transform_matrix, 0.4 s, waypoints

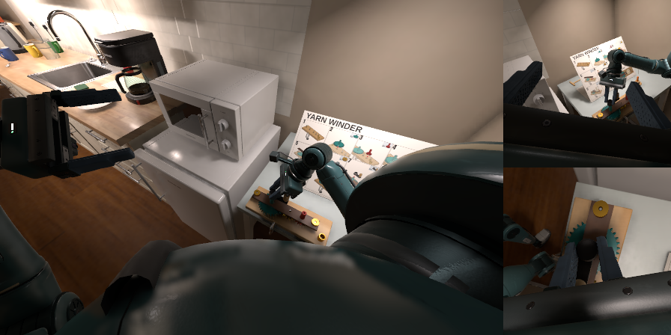R 346 -250 927, 24 39 -89, 84 -54 -1, 26. L 413 51 1260, -2 -100 -7, -92 4 -38, 110. Base. Head -28 49. Camera 99 -36 1420, 59 -31 -75, -46 -89 0
right matrix: 0.487 0.839 0.244 0.346 0.744 -0.545 0.386 -0.250 0.457 -0.006 -0.890 0.927; gripper: 0.026
left matrix: -0.380 -0.925 -0.019 0.413 -0.057 0.044 -0.997 0.051 0.923 -0.378 -0.070 1.260; gripper: 0.110
base: 0.000 0.000 0.000
head: -0.480 0.849

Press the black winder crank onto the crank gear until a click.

right matrix: 0.487 0.838 0.244 0.347 0.744 -0.545 0.386 -0.251 0.457 -0.006 -0.890 0.917; gripper: 0.000
